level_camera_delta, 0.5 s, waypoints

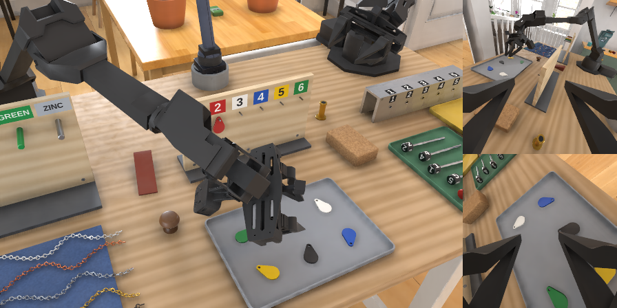R 109 493 438, 60 77 24, -5 33 -94, 49. L 236 372 770, -71 28 -65, -70 -16 70, 66. Camera 558, 0 64 77, 100 -1 0

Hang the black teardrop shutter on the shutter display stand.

R516522466468497494500 L500500500500500500500
